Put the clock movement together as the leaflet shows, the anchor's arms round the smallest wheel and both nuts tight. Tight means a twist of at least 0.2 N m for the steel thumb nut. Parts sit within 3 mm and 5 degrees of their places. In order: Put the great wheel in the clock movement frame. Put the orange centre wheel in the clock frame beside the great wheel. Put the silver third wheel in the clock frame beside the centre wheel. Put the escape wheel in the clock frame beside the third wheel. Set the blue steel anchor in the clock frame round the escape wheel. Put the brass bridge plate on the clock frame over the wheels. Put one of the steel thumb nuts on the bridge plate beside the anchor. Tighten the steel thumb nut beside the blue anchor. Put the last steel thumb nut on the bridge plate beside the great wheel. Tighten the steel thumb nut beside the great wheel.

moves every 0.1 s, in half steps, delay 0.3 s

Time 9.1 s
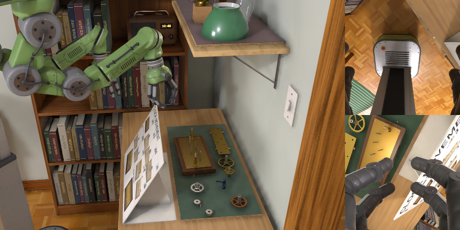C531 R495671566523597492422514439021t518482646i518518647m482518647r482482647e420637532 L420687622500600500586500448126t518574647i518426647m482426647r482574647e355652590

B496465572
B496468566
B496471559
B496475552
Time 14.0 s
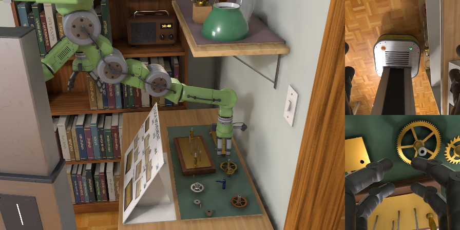C531 R554733566500600500496500400021t518482646i518518647m482518647r482482647e485641545 L401687627500600500599500489126t518574647i518426647m482426647r482574647e356652571

R502502486
hold
hold
hold
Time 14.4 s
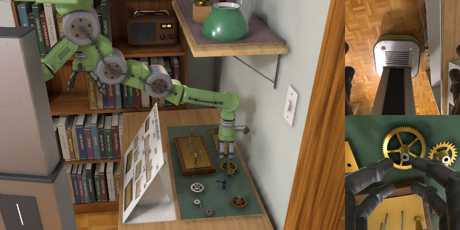C531 R556733561500600500498500400021t518482646i518518647m482518647r482482647e487640543 L401687627500600500599500489126t518574647i518426647m482426647r482574647e356652571

hold
R496504498
R496514498
R499520498
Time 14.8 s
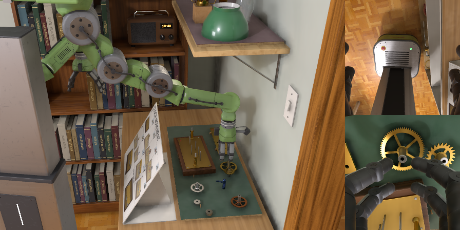C531 R556733560500600500498500400021t518482646i518518647m482518647r482482647e487640543 L401687627500600500599500489126t518574647i518426647m482426647r482574647e356652571

R499520498
R499514498
R496510498
R496506498
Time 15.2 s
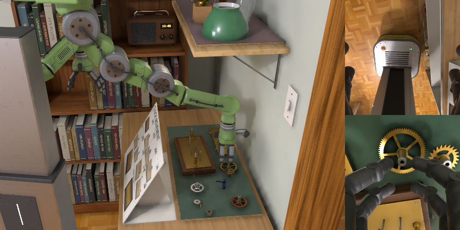C531 R556738560500600500498500400021t518482646i518518647m482518647r482482647e489639544 L401687627500600500599500489126t518574647i518426647m482426647r482574647e356652571

hold
hold
hold
hold
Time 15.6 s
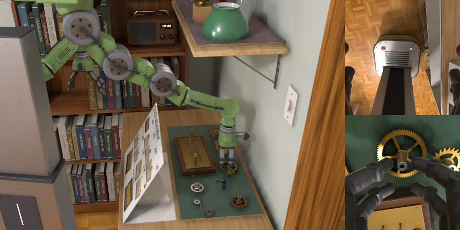C531 R556740560500600500498500400021t518482646i518518647m482518647r482482647e490639544 L401687627500600500599500489126t518574647i518426647m482426647r482574647e356652571

Rt500503500i500497500m500497500r500503500
Rt500505500i500495500m500495500r500505500
Ri500495500m500495500r500505500
Rt500505500i500495500m500495500r500505500
Rt500503500i500497500m500497500r500503500
Rt500507497i500490496m500490496r500510496
Rt500514493i500479490m500480490r500520490
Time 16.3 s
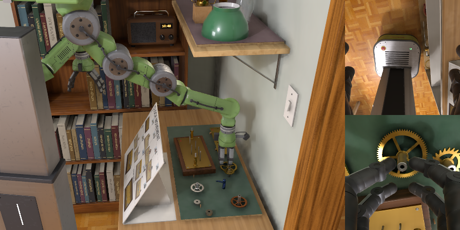C531 R556740560500600500498500400012t518486646i518514647m482514647r482486647e490639544 L401687627500600500599500489126t518574647i518426647m482426647r482574647e356652571

Rt500518490i500473485m500475486r500525486
Rt500516492i500476487m500482490r500518490
R496484498m500482491r500518491
R496468498i500476488
